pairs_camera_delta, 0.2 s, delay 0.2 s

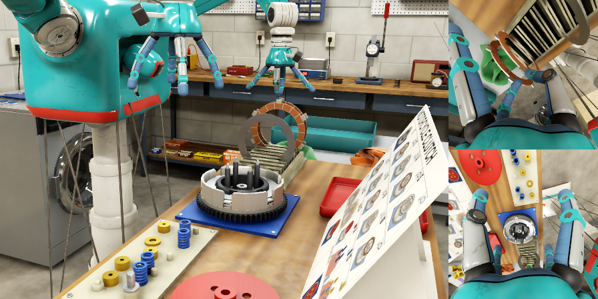R -80 -112 716, -3 96 28, -24 -28 93, 126, tips 0 -73 123, 72 0 123, 0 72 123, -72 0 123. L 159 -168 1241, -1 96 27, -36 25 -90, 12, tips 0 13 123, 96 0 109, 0 -13 123, -93 0 111. Base. Camera 1242, 2 -96 -28

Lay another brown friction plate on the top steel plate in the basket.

R: position x=+0 y=+0 z=+0 | L: position x=+0 y=+26 z=+6 grip=-1 index index_x=+0 index_y=+0 index_z=+0 middle middle_x=+0 middle_y=+0 middle_z=+0 ring ring_x=-3 ring_y=+0 ring_z=-3
